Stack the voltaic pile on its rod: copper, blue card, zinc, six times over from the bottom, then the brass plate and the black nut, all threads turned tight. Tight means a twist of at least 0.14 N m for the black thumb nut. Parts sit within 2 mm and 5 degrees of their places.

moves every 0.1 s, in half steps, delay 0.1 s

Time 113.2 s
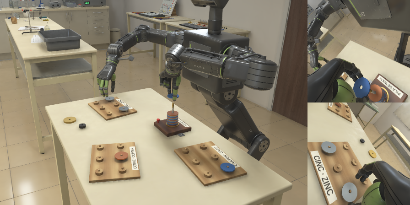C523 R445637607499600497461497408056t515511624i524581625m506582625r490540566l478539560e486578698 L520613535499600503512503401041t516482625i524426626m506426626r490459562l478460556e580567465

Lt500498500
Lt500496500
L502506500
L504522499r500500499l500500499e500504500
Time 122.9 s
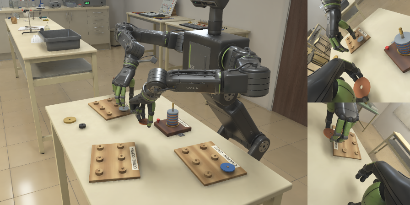C523 R470623544499600499454499411055t515511625i523582626m506582626r490540566l479539560e463567641 L494623501498600502548503412041t515482624i524426626m506426626r490459562l479460556e576572465

R406526519500504500500e499516521 L561462580500526500500i499503499e516482498
R404526520500504500500e498522517 L563466579502526500500t501496499e514488499
R404528520500504500500e498522509 L565470581502526500500t501497500i499502500m500502500e508492500
R403526518500504502500 L566476583500526498500t501495500i500502500m500503500e500488502
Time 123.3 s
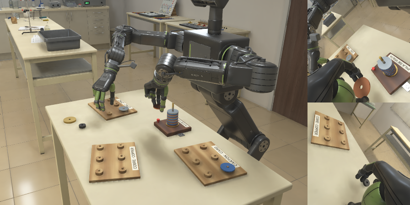C523 R448630548500600500451500413055t515511625i523582626m506582626r490540566l479539560e462571645 L508616518499600503530503404041t515482624i524426625m506426625r490459561l479460555e580569465

R405526517500504502500 L561482580500524498500t500494500i500503500e496488501
R405526517500506500500 L551490564502518500500e493490504
R403526518 L536494547502514500500t500496499m500502499e492496502
R407526517500504502500 L518496524i500502499
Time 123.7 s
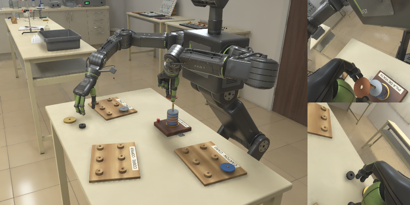C523 R427636551501600500448501415055t515511625i523582626m506582626r490540566l479539560e462576644 L519613533499600502514503401041t516482625i524426626m506426626r490459561l479460555e580566465

R412524518500504502500 Lt500497500i500501500r500500501l500500501
R430520515500504500500 L502498501m500501500
R451514510 Lt500494500i499502500m500502500
R477504506500502502500 Lt500495499
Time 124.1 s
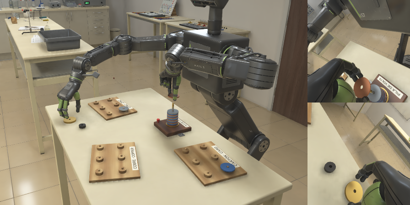C523 R409642553501600500446501416055t515511625i523582626m506582626r490540566l479539560e462582638 L521613535500600503512503401041t516482625i524426626m506426625r490459562l478460556e580566465

R495498503 Lt500496499
Lt499497499
Lt499498500i500502500r500500501
Li500501500m500501500l501500501
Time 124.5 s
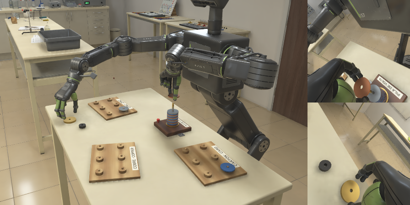C523 R407642554501600501446501416055t515511625i523582626m506582626r490540566l479539560e462583636 L521613535500600503512503401041t515482624i523426626m506426626r490459562l478460556e580566465

Lt500497500
L500498502r500500501
L500500502
Lt500498500l500500501
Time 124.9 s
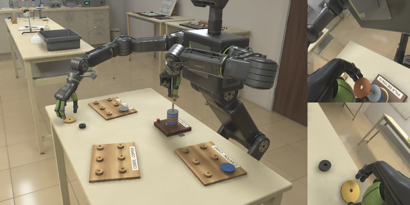C523 R407642554500600501445501416055t515511625i523582626m506582626r490540566l479539560e462583636 L521613535500600503512503401042t515483625i523426626m506426626r490459563l479460557e580566465

Lr500500501
hold
Lm500501499
L502504501
L502518500
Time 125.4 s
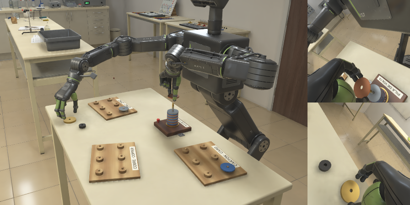C523 R407642554500600501445501416055t515511625i523582626m506582626r490540566l479539560e462583636 L521613535500600503512503401042t515483625i523426626m506426626r490459564l479460558e580567465

L502526500
L502526501
L501520504t501497500
L499512504
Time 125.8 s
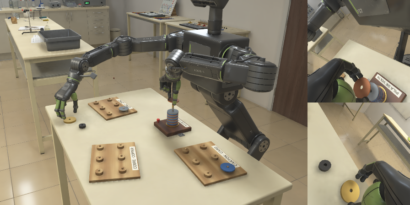C523 R407642554500600501445501416055t515511625i523582626m506582626r490540566l479539560e462583636 L521618535500600503512503401042t515483625i523426626m506426625r490459564l479460558e580569465

L497506505
L499504502
hold
hold
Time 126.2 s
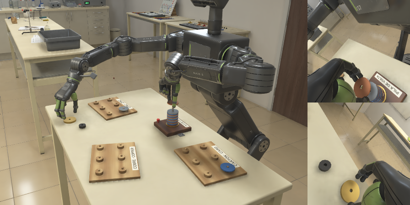C523 R407642554500600501445501416055t515511625i523582626m506582626r490540566l479539560e462583636 L520621536500600503512503401042t516483625i523426626m506426625r490459564l479460558e579570465

hold
L502512501
L502528501
L500534502t499498500
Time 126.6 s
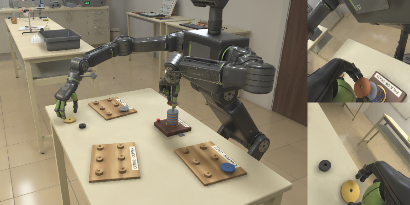C523 R407642554500600501445501416055t515511625i523582626m506582626r490540566l479539560e462583636 L520622536500600503512503401042t516483625i523426626m506426625r490459564l479460558e579570465

L500532502t499499500
L500520502t500499500i500501500e494500501
L502508501t501501500i500499500m500499500e498496500
Lt501503500i500496500m500496500
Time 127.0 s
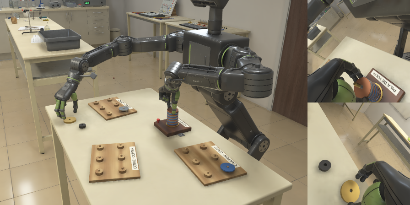C523 R407642554500600501445501416055t515511625i523582626m506582626r490540566l479539560e462583636 L520629536500600503512503401042t515483625i523426626m506426625r490459564l479460558e578573465

L502494501t500505500i500494500m500494500
L502474501t500506500i500493500m500493500r500500501l500500501
L502450500t499503500i500496500
L507434488498502500500t500501499
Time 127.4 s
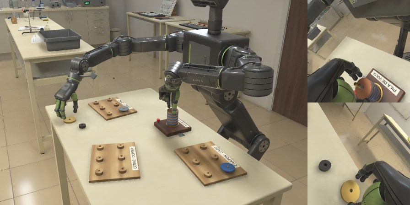C523 R407642554500600501445501416055t515511625i523582626m506582626r490540566l479539560e462583636 L520627535500600503512503401052t516487625i524420626m506421625r490459565l479460558e578572465

L515428476r500501501l500501501
L522450466500502500500
L525480459
L524498455500504500500e542508496
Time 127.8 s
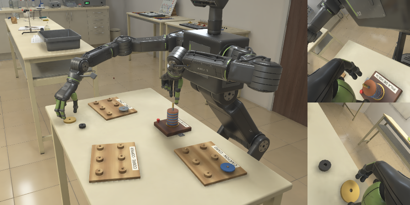C523 R407642554500600501445501416055t515511625i523582626m506582626r490540566l479539560e462583636 L523614530499600502511503401055t515488624i524418626m506418625r490460566l478461560e584569465

L524504449e545508497
L533510434500504498500e555516499
L543520417500506498500e566520502
L549528407500506500500
